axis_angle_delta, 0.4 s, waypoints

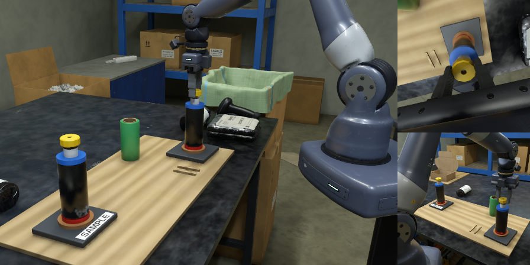R 361 -387 218, 0 0 -100, -61 -79 0, 38. Base. Camera 715 761 509, -29 -90 -33, -95 30 3

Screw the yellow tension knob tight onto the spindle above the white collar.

position: 0.0 0.0 0.0; rotation: 0.01 -0.01 1.00 29.3; gripper: 4.9
base: 0.0 0.0 0.0
